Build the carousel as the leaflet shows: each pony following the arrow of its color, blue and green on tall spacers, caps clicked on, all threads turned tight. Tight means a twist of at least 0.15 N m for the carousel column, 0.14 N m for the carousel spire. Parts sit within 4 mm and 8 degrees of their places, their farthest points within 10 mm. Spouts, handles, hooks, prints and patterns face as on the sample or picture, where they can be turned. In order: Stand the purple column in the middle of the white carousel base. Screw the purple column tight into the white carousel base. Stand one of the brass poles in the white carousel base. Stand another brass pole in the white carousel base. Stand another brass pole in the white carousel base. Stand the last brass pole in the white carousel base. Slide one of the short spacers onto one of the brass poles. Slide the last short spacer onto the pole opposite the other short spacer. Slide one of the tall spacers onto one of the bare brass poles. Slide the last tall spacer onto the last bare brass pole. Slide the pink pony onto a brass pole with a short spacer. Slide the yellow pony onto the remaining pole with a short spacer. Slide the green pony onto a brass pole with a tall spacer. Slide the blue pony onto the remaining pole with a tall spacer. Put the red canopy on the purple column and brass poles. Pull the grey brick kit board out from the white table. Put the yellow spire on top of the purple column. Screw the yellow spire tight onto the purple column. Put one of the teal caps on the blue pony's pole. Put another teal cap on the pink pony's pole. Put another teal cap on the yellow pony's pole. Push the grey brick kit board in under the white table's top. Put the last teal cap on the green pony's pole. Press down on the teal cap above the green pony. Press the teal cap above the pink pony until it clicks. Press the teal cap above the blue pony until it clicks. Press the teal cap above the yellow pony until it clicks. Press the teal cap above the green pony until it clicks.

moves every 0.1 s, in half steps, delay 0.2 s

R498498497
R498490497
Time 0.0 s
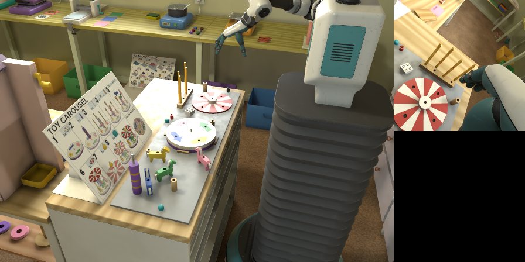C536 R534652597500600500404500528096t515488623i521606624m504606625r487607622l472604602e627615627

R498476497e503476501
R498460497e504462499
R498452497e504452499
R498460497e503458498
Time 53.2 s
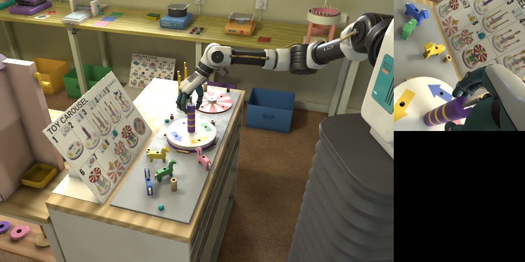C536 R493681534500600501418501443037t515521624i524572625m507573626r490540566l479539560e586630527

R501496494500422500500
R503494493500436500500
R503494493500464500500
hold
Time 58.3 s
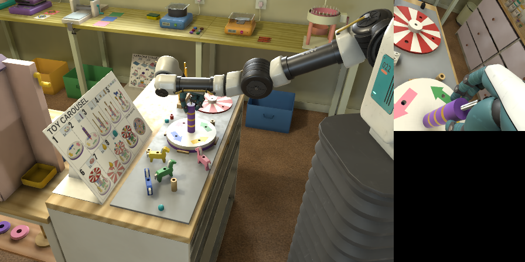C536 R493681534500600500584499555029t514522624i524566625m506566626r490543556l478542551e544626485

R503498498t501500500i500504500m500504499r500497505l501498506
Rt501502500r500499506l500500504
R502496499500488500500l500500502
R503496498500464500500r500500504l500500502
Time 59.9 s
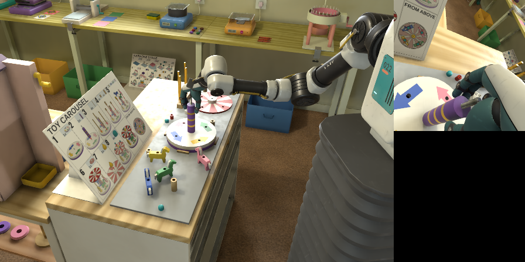C536 R493682534501600501416500554036t515521624i524572625m506573625r490541566l478539560e593646515

R499494498498412501500
R499494498498420501500
R499496498498424501500
R498496501498426501500
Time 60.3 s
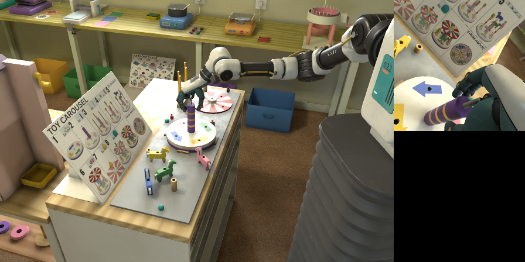C536 R493682534501600501401501490036t515521624i524572625m506573625r490541566l478539560e597633528

R500496500499424498500
R500494500500420500500
R499496496500418500500
R499496496500418500500
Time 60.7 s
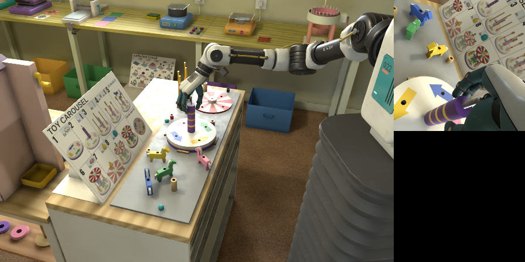C536 R493682534500600501421501439036t515521624i524572625m506573625r490541566l478539560e587630527

R501496494500422500500
R503496493500432500500
R504496495500458500500
hold
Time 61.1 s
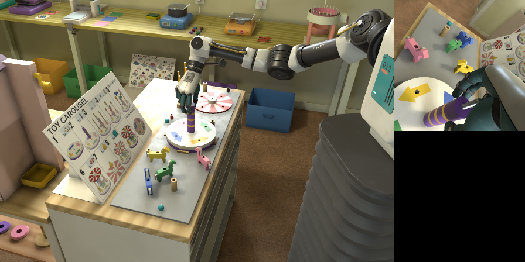C536 R493682534500600500464500407036t515521624i524572625m506573625r490541566l478539560e566627517

R507496500502498499500
hold
Rt500505500i500495500m500496500
hold
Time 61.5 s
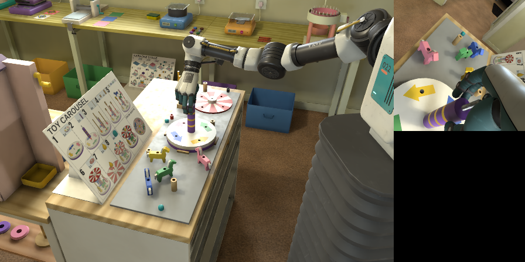C536 R493682534500600499471499404036t515521624i524572625m506573625r490541566l478539560e563625515

R505496497500504500500t500505500i500495500m500496500
R504496499501528502500t500499500i500495500m500496500
R504496499503556501500t500499500i500495500m500496500
R506496498500574500500i500499500m500496500
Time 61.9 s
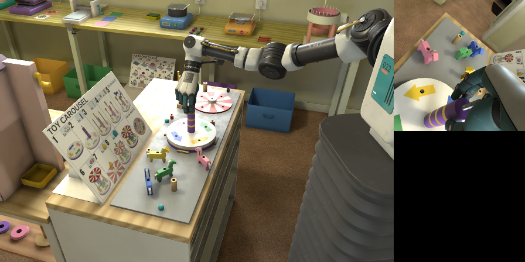C536 R493682534500600500463500407028t515524625i524566625m506568625r490541566l478539560e567627517

R504494499498582501500t500503500i499498500m500499500
R503496501498584501500t501508499i499497499m500498499r500500499l500501499
R501496502500580500500t501512498i499494499m500495498r500500497l501500497
R501496502501578502500t501511497i499493498m500494497
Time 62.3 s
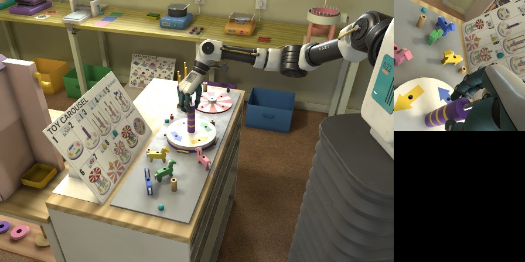C536 R493682533501600500420500440026t515526625i524565626m506568626r490541566l478539560e587630527

R500496500501578502500m500493497r500500497l501501497
R501496502501578502500r500500497l501501497
R501494502501578502500
R501494502500584500500t500509498r500500497l500500498
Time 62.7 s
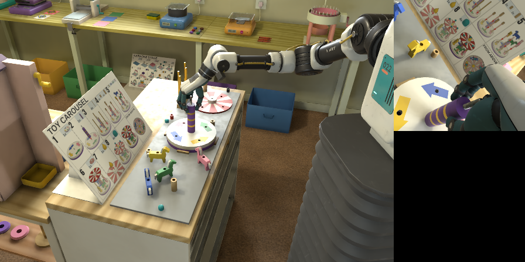C536 R493682533500600500400500492024t516528624i524565626m507568625r490541562l479540556e597632529

R501496502502598499500
R502496503502610499500t499509498m499494498r500501497l500500498
R504496502502614499500
R504496502502614499500
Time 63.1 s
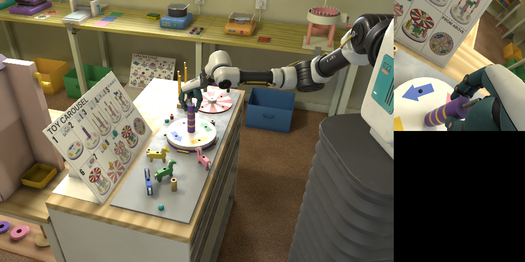C536 R493682534500600499418500557024t517527624i524565626m507567625r490541559l479540554e593646515

R506496501502614499500t497509498r499501498l500501498
R507494503502616499500
R508494502502614499500
R507494500501612497500t497510497m500497499r500501499l500501499
